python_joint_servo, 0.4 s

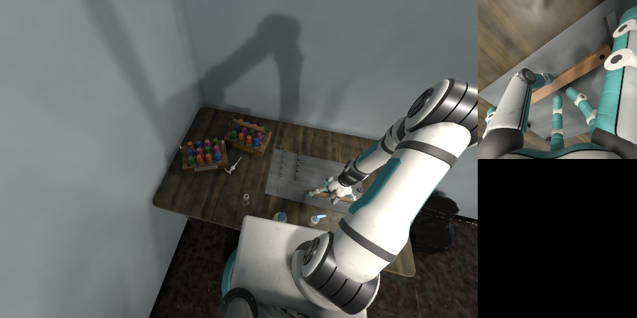R joints 24 47 121 1 12 -25, 431 -165 34, 0 0 -100, 100 0 0, 32, tips 0 -24 147, 113 -37 129, 14 19 147, -14 20 146, -113 -36 129. Torso joints 742. Base. Camera 9 199 923, 51 10 -86, 20 -98 0
arm.servo_j([0.421, 0.812, 2.119, 0.015, 0.211, -0.432])
arm.gripper.move(0.032)
arm.move_thumb(0.000, -0.024, 0.147)
arm.move_index(0.113, -0.037, 0.129)
arm.move_middle(0.014, 0.019, 0.147)
arm.move_ring(-0.014, 0.020, 0.146)
arm.move_little(-0.113, -0.036, 0.129)
torso.move(0.742)
base.move(0.000, 0.000, 0.000)

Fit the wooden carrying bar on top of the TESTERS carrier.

arm.servo_j([0.422, 0.844, 2.105, 0.018, 0.192, -0.435])
arm.move_middle(0.015, 0.019, 0.147)
arm.move_ring(-0.014, 0.019, 0.146)
arm.move_little(-0.112, -0.037, 0.129)
